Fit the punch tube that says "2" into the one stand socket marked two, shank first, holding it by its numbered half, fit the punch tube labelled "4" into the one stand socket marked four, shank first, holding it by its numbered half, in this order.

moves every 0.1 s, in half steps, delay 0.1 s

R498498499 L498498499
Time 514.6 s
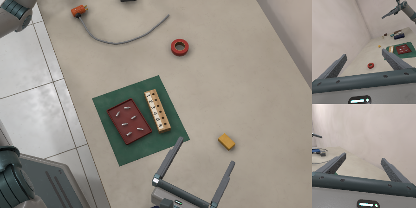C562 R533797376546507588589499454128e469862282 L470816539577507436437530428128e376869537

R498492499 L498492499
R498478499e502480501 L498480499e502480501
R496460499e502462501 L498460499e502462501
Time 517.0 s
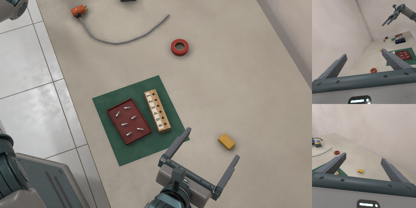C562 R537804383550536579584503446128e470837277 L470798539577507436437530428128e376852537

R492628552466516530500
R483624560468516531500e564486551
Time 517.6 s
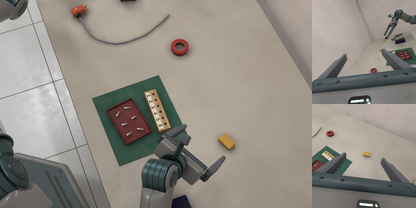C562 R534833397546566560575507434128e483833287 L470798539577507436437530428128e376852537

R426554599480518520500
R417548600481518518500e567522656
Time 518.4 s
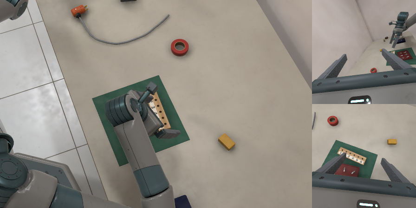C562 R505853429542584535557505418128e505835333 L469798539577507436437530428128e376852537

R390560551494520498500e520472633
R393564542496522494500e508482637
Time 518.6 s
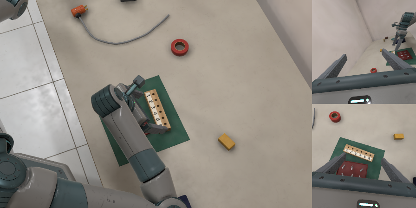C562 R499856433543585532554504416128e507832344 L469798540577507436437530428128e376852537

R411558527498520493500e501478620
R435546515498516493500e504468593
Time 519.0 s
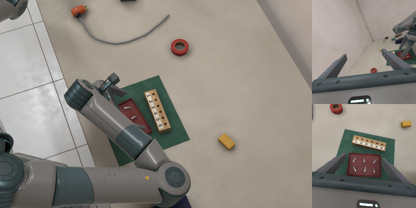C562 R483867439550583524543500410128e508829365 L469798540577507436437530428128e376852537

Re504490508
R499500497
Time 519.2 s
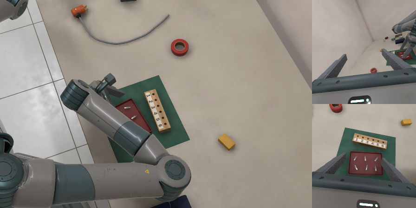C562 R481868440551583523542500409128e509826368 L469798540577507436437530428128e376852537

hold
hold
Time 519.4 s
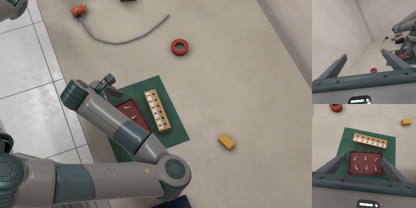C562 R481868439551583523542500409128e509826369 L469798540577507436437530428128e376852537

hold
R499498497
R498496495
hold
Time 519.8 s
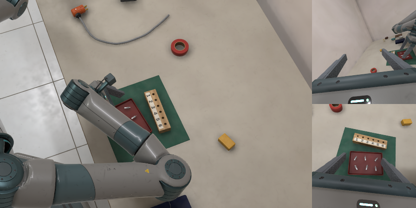C562 R481868440551583523542500409128e509826368 L469798540577507436437530428128e376852537

hold
hold
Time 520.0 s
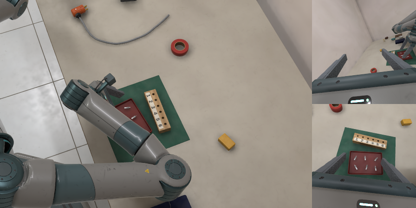C562 R481868439551583523542500409128e509826368 L469798540577507436437530428128e376852537

R504502499496498511460e512472485
R509504499490496522460e522444474
R513506500484496532460e529426468
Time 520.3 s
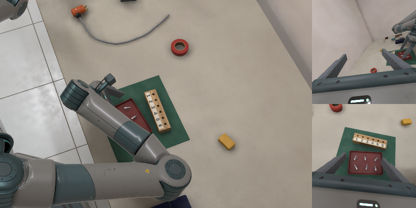C562 R481868439550583523542500409128e509825368 L469798540577507436437530428128e376852537

R513506500480494537460e527424467
R513504500479496541460e520442469
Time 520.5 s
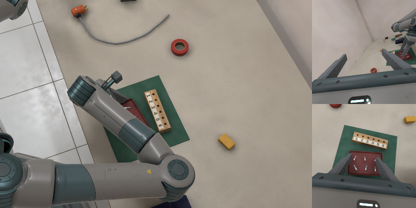C562 R482869439545587521543499410088e512819366 L469798540577507436437530428128e376851537

R513504500480494544460
R513506500480494544466
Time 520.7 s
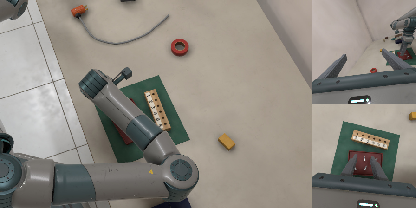C562 R484870440533593514545498411048e514813364 L469798540577507436437530428128e376852537

R513506500481494542500
R510508502481494542500
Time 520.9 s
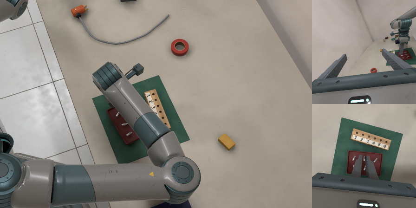C562 R485870440520598509546498411014e514811361 L469798540577507436437530428128e376851537

R508508501481496540500
R504508499483496536500
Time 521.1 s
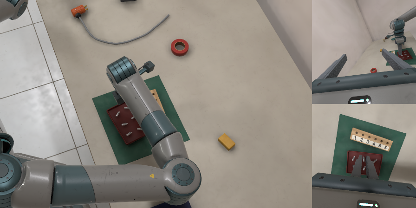C562 R486871440511599504548498412014e514811361 L469798540577507436437530428128e376851537

R503506499487496529500
R501502498491496518500
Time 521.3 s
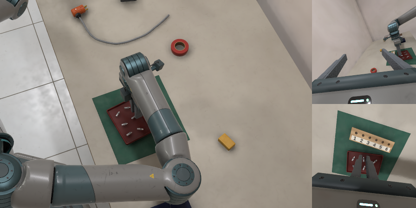C562 R487872440497600498549499413014e514812361 L469798540577507436437530428128e376851537

R499500497497498509500
hold
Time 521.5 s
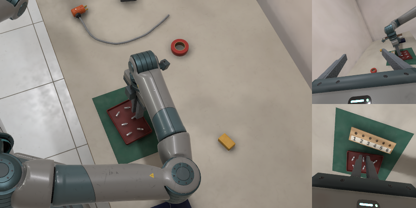C562 R487872440490599494550500414014e514812362 L469798540577507436437530428128e376851537

hold
hold
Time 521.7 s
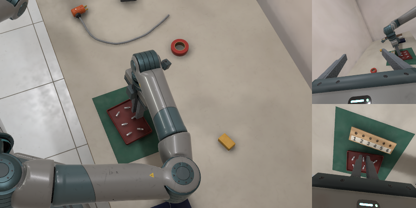C562 R487872440489599494551500414014e514812362 L469798540577507436437530428128e376851537

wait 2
R498506499
R496512499498500499500
R497518497
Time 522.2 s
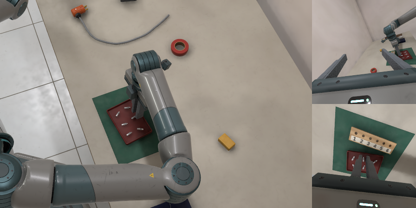C562 R487872440489599494550500414014e514812362 L469798540577507436437530428128e376851537

R497516497
R499514497
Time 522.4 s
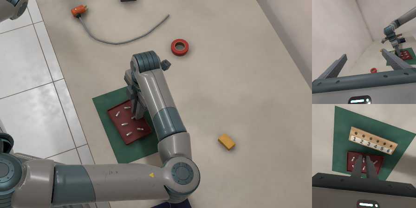C562 R486874440489599493551500414014e514813363 L469798540577507436437530428128e376851537

R499510497
hold
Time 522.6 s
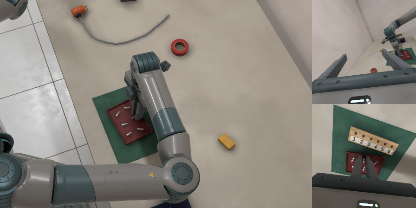C562 R486875440489599493550499414014e513814363 L469798540577507436437530428128e376851537

R499504497
hold
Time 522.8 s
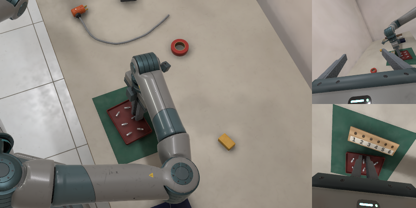C562 R486876440489599493550499414014e513814363 L469798540577507436437530428128e376851537

hold
R499500497500500500486
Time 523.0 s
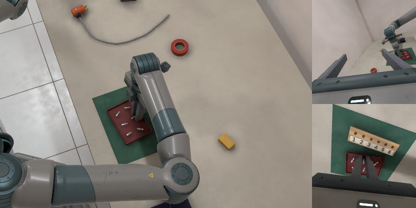C562 R486876440489599493550499414014e513814363 L469798540577507436437530428128e376851537

hold
hold
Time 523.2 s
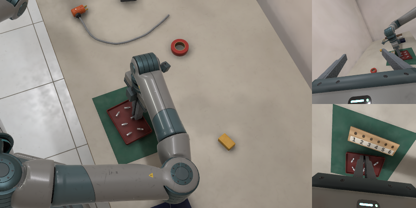C562 R486876440489599493551499414006e513814363 L469798540577507436437530428128e376851537

hold
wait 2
R499488497508496495500
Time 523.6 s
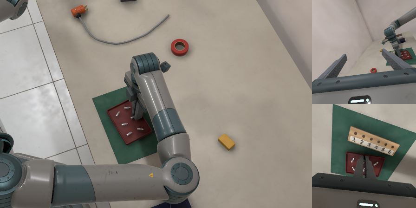C562 R486876440489599493550499414006e513814363 L469798540577507436437530428128e376851537

R497476497517492487500
R496464499528486481500
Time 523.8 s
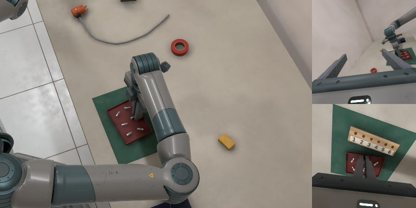C562 R486876440489599493551500414006e513814362 L469798540577507436437530428128e376852537

R496462501532484477500
R499464502534482476500
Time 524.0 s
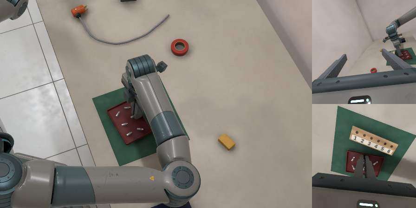C562 R486874440493600498553502415006e514813359 L470798540577507436437529428128e376852537

R501466504534480476500
R504470506536480477500
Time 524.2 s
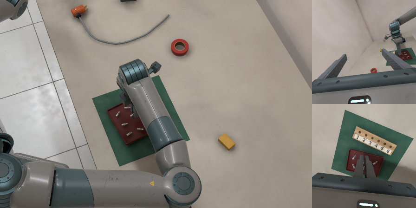C562 R486871441502600510558507419006e514812355 L469798540577507436437530428128e376851537

R504472506537480475500
R505474508537482475500e497504439
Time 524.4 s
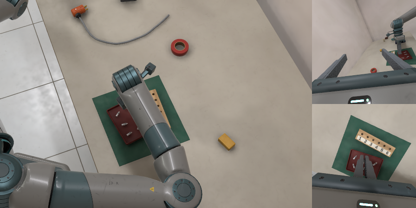C562 R486868441507598520564511424006e514812350 L469798540577507436437530428128e376851537

R505476510537482475500
R507480511535482474500
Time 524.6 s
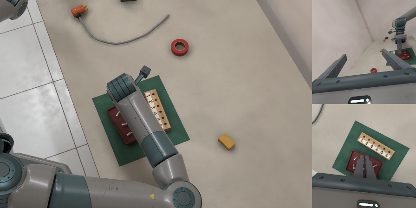C562 R487866442513594531569514429006e514813345 L469798540577507436437530428128e376852537

R509482512535480474500
R509486512537480475500
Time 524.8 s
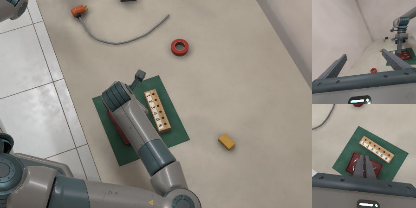C562 R488864443518590541573516434006e514814340 L469798540577507436437530428128e376852537

R509486512537480475500
R509490512537480475500
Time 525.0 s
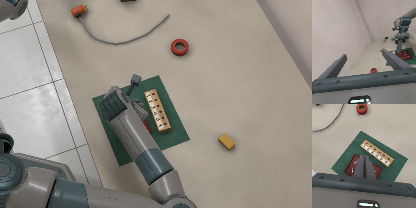C562 R488863444522584550578516440006e512816335 L469798540577507436437530428128e376852537

R510490512537482473500
R509494512537482473500
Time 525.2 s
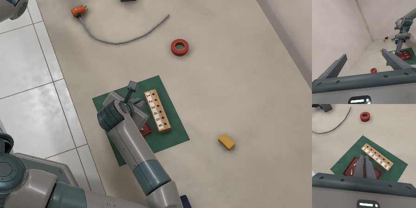C562 R489862445524576560582517446006e510819329 L469798540577507436437530428128e376852537

R509496510537482475500e463536427
R505498508531484479500
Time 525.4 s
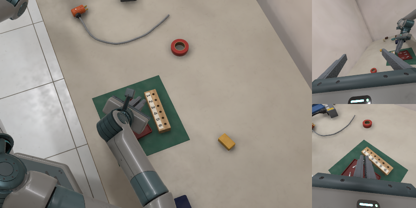C562 R490862447526568569586516452006e508823323 L469798540577507436437530428128e376852537

R504498506523486483500
R499500508520488486500e461554462
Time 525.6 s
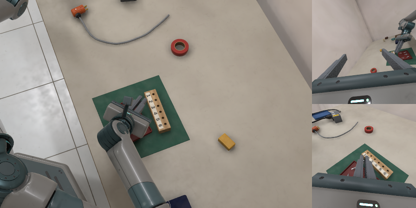C562 R491862447527559576590514458006e505825317 L469798539577507436437530428128e376852537

R500500506517490487500e440590461
R501502504520490486500e417618459
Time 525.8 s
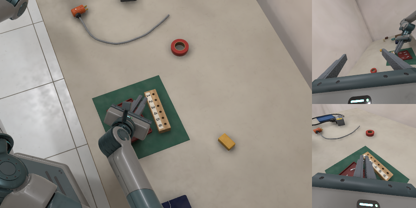C562 R491862448526553580592513462006e502828314 L469798539577507436437530428128e376851537

R505502504523490485500e403622456
R506504502526490482500e400612459
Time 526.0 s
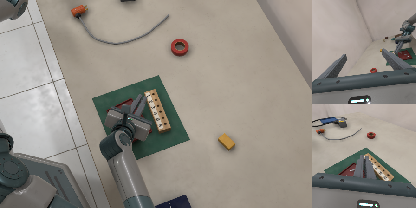C562 R491862449525549584593511466006e497837311 L469798540577507436437530428128e376851537

R508506503529488479500e397602461
R505508504532486477500e402586465
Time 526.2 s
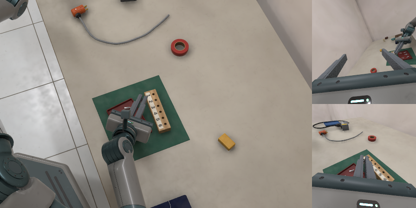C562 R491862449524542588595509469006e489846307 L469798539577507436437530428128e376851537

R503508503531486479500e419564471
R502506501526488482500e440542478
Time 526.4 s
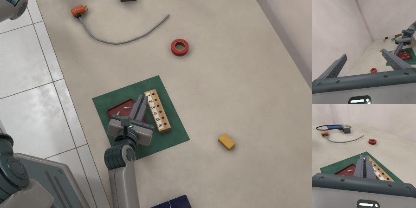C562 R492863450523533592596506474006e481854304 L469798539577507436437530428128e376852537

R500504500517492487500
hold
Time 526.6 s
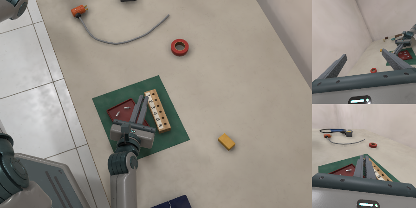C562 R492864450520524595598502478006e475857302 L469798539577507436437530428128e376851537

hold
hold
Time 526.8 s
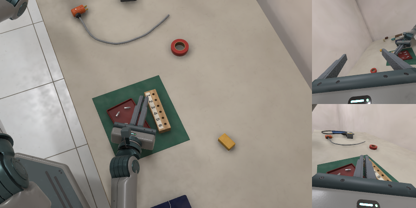C562 R492864450519520596598500480006e473859301 L469798539577507436437530428128e376851537

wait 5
R498498499
hold
hold
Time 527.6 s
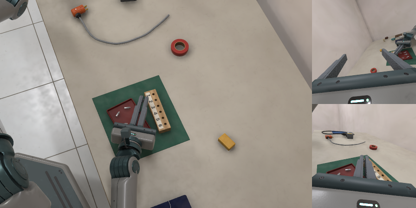C562 R492864450519520596598500480006e473859301 L469798539577507436437530428128e376851537

R513500505
R528502510e507506515
R543504516e511506523
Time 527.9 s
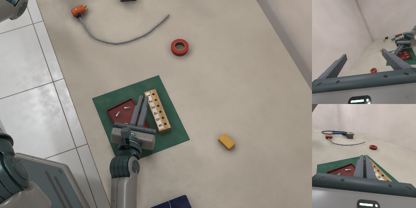C562 R492864450519520596598500480006e473859301 L469798539577507436437530428128e376851537

R547504517e513506524
R539504514
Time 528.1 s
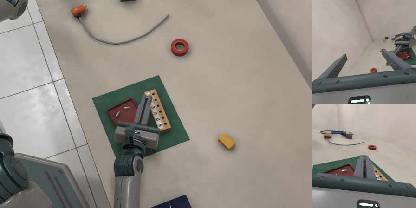C562 R496865452519520596598500480006e474860303 L469798539577507436437530428128e376852537

R526504510
R513502505
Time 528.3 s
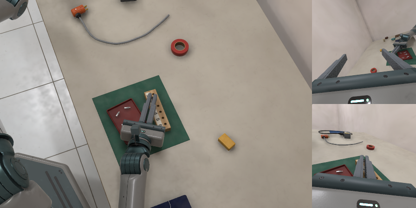C562 R499865453519520596598500480006e475860305 L470798540577507436437530428128e376851537

hold
hold
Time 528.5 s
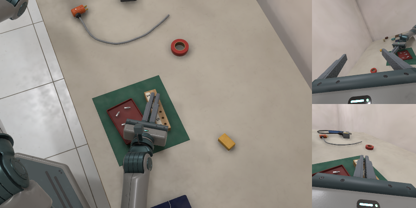C562 R501865454519520596598500480006e475859305 L470798540577507436437530428128e376851537

hold
R499498497
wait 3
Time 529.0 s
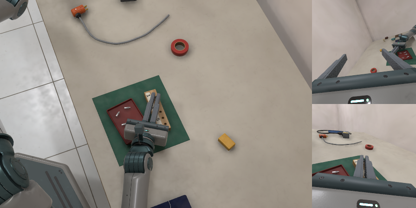C562 R502866454519520596598500480006e476859305 L469798539577507436437530428128e376851537

R498500499e490512505
R499502497
R498504499
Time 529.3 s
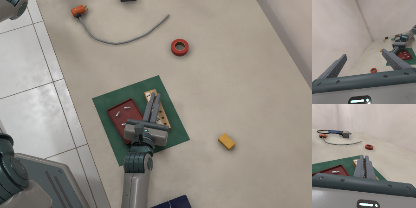C562 R502866454519520596598500480006e475860305 L469798539577507436437530428128e376851537

R499504497e486514503
R498504499
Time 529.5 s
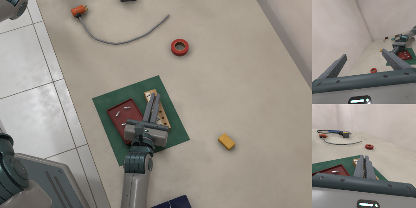C562 R502866454519520596598500480006e474861305 L469798540577507436437530428128e376851537

R498504499
R498506499e487514506
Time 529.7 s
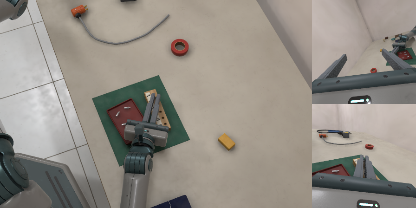C562 R502867454519520596598500480006e473862306 L469798539577507436437530428128e376851537

R499508497
R499512497
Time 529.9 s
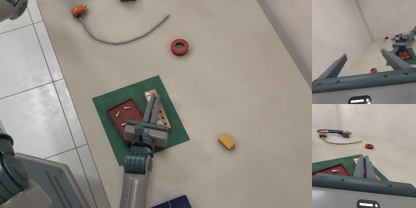C562 R502867454519520596598500480006e472863306 L469798539577507436437530428128e376851537

R499510497
Re490512505
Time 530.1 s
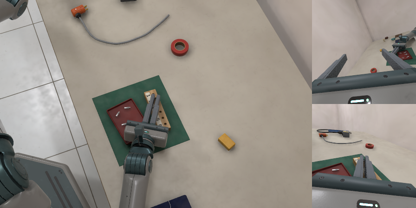C562 R502868454519520596598500480006e471864306 L469798540577507436437530428128e376851537

hold
hold
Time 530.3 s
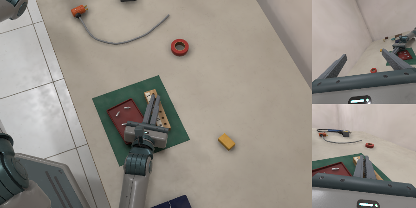C562 R502869454519520596598500480006e470864306 L469798539577507436437530428128e376851537

R498500499
hold
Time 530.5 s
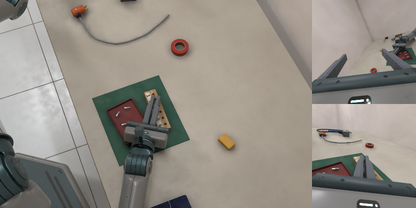C562 R502869454519520596598500480006e469865306 L469798539577507436437530428128e376851537

R498500499500500500510
R498500499500500500509
